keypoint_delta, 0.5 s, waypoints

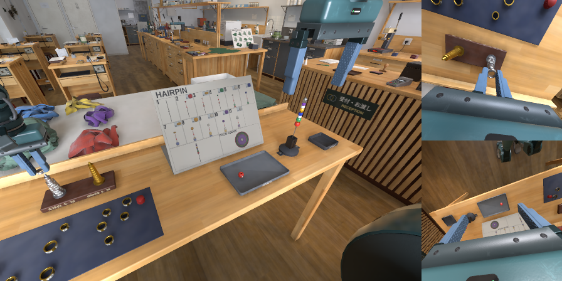R 195 104 329, 0 100 0, -93 0 -36, 110. L -471 344 345, 0 100 0, -87 0 -50, 18. Base. Camera 475, 0 59 81, 100 0 0

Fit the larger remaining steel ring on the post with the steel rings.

R500500500 L499512502509500506492500496 B500500500
